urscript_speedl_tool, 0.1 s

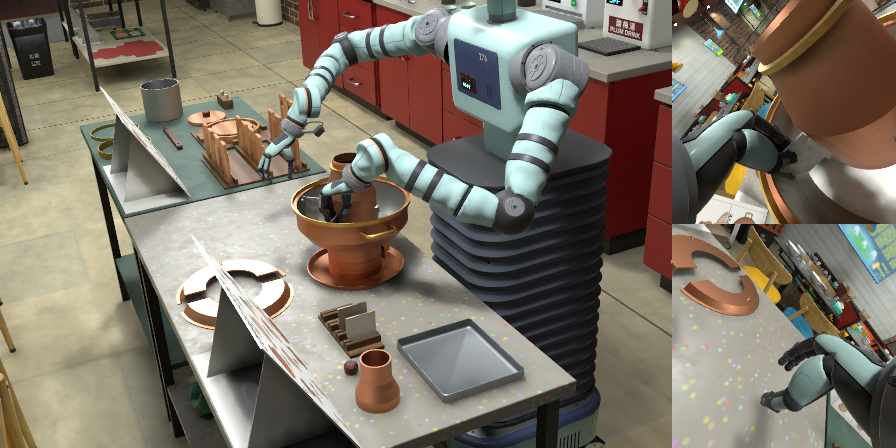R -203 795 1936, 0 100 0, -92 0 -39, 43, tips 13 11 105, 17 67 106, 4 68 105. L -54 765 1602, -6 100 7, 92 8 -39, 0, tips 13 -35 104, 18 -44 105, 5 -44 105. Base. Camera 1687, -3 44 90, 100 7 0

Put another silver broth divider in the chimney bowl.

speedl(in_tool([0.000, 0.000, 0.000, 0.00, 0.00, 0.00]), a=5) # right
rq_move(119) # right
set_thumb([0.000, 0.000, 0.000]) # right
set_index([0.000, 0.000, 0.000]) # right
set_middle([0.000, 0.000, 0.000]) # right
speedl(in_tool([-0.006, 0.005, 0.016, 0.00, 0.00, 0.00]), a=5) # left
rq_move(255) # left
set_thumb([0.000, 0.000, 0.000]) # left
set_index([0.000, 0.000, 0.000]) # left
set_middle([0.000, 0.000, 0.000]) # left
set_base([0.000, 0.000, 0.00])
